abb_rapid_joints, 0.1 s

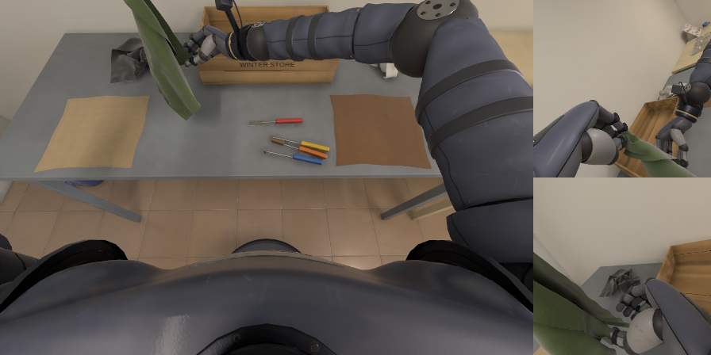R joints 92 3 -116 64 20 6 154, 628 209 219, -22 86 -47, 97 25 0, 24, tips 15 29 124, 21 68 125, 4 68 125, -12 66 122, -28 69 109. L joints 79 65 -52 96 106 -55 -18, 591 264 413, 33 -33 -88, -62 63 -47, 0, tips 15 -55 118, 23 -57 126, 4 -48 122, -12 -50 122, -28 -52 110. Torso joints 708. Base. Head 0 66. Camera 110 1 596, 41 0 -91, 0 -100 0
T_ROB_R: MoveAbsJ [92.1,3.0,-116.5,64.1,20.2,5.9,153.9], vmax, fine, tool0;
T_ROB_R: g_MoveTo 24.2;
T_ROB_R: Set_thumb [15.2,28.8,124.0];
T_ROB_R: Set_index [21.0,68.0,124.9];
T_ROB_R: Set_middle [4.0,68.0,125.3];
T_ROB_R: Set_ring [-12.2,66.1,121.7];
T_ROB_R: Set_little [-27.5,68.8,109.4];
T_ROB_L: MoveAbsJ [78.7,65.2,-51.9,96.0,106.2,-55.4,-17.8], vmax, fine, tool0;
T_ROB_L: g_MoveTo 0.0;
T_ROB_L: Set_thumb [15.2,-54.8,118.3];
T_ROB_L: Set_index [23.0,-57.3,125.6];
T_ROB_L: Set_middle [4.3,-48.2,121.9];
T_ROB_L: Set_ring [-12.3,-49.7,121.5];
T_ROB_L: Set_little [-28.0,-51.5,109.6];
Set_torso [708.0];
Set_base [0.0,0.0,0.0];
Set_head [0.1,65.9];

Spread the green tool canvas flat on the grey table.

T_ROB_R: MoveAbsJ [92.1,3.1,-116.5,64.1,20.2,5.8,153.8], vmax, fine, tool0;
T_ROB_R: g_MoveTo 20.2;
T_ROB_R: Set_thumb [15.2,29.6,124.3];
T_ROB_R: Set_index [21.0,65.4,124.8];
T_ROB_R: Set_middle [4.0,64.6,124.9];
T_ROB_R: Set_ring [-12.2,65.2,121.7];
T_ROB_R: Set_little [-27.6,66.2,109.4];
T_ROB_L: MoveAbsJ [78.7,65.2,-51.9,96.1,106.2,-55.4,-17.8], vmax, fine, tool0;
T_ROB_L: Set_thumb [20.1,-76.4,103.4];
T_ROB_L: Set_index [19.6,-34.5,115.0];
T_ROB_L: Set_middle [5.1,-44.6,120.3];
T_ROB_L: Set_little [-27.9,-51.5,109.6];
Set_base [-0.1,0.0,0.0];
